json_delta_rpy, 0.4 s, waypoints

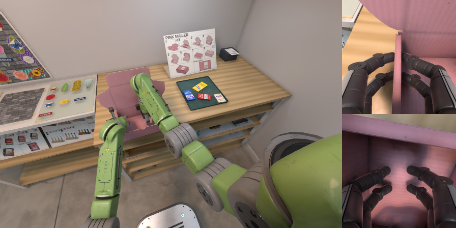R 612 -59 838, 0 0 -100, -98 -20 0, 26, tips 18 -21 147, 18 21 147, -18 21 146, -18 -21 146. L 625 99 863, 77 2 -64, 3 -100 0, 3, tips 18 7 144, 18 -12 143, -18 -12 143, -18 8 140. Base. Head -19 50. Camera 104 -24 1460, 61 -21 -76, -32 -95 0

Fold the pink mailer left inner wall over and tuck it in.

{"right": {"position": {"x": -2.8, "y": -1.3, "z": -13.0}, "rotation": {"roll": -0.2, "pitch": 0.2, "yaw": 0.4}, "grip": 0.28, "thumb": {"thumb_x": 0.0, "thumb_y": -1.6, "thumb_z": 0.8}, "index": {"index_x": 0.0, "index_y": 7.4, "index_z": 2.2}, "middle": {"middle_x": 0.0, "middle_y": 9.7, "middle_z": 2.8}, "ring": {"ring_x": 0.0, "ring_y": -0.3, "ring_z": 0.1}}, "left": {"position": {"x": 0.7, "y": 0.0, "z": -2.2}, "rotation": {"roll": -0.3, "pitch": 0.0, "yaw": 0.3}, "grip": 0.04, "thumb": {"thumb_x": -0.1, "thumb_y": 0.8, "thumb_z": -0.5}, "index": {"index_x": 0.0, "index_y": -1.6, "index_z": 0.6}, "middle": {"middle_x": 0.0, "middle_y": -1.7, "middle_z": 0.6}, "ring": {"ring_x": 0.0, "ring_y": 1.9, "ring_z": 0.2}}, "head": {"pan": 0.1, "tilt": 0.0}}
